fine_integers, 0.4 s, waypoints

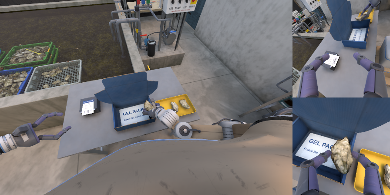R 355 -110 123, 66 19 -73, 28 -96 1, 51, tips 0 -34 146, 0 34 147. L 331 333 251, 49 -70 -53, -87 -39 -29, 64, tips 0 41 146, 0 -39 147. Base. Camera 79 -16 721, 51 -14 -85, -26 -97 0
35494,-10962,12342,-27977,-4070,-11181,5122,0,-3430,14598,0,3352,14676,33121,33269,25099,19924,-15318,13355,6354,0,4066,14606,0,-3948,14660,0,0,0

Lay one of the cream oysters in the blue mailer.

36123,4776,11762,-25087,-9617,-10169,3660,0,-2616,14466,0,2104,14473,33118,33280,25105,19915,-15308,13361,6424,0,4045,14604,0,-4008,14696,18,0,-3
